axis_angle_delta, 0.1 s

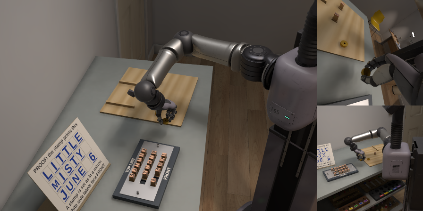R 317 -335 77, 0 0 -100, -100 3 0, 19, tips 12 22 104, 20 53 106, 5 54 105, -8 36 47. Base. Camera 1001 448 935, -51 -61 -61, -77 64 0

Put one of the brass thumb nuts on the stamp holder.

position: 5.4 3.4 -0.2; rotation: 0.00 -0.01 1.00 20.8; gripper: 0.4; thumb: 0.1 1.4 -0.4; index: -0.1 -0.7 -0.2; middle: 0.0 -0.7 -0.3; ring: 0.0 0.0 0.0
base: 0.0 0.0 0.0
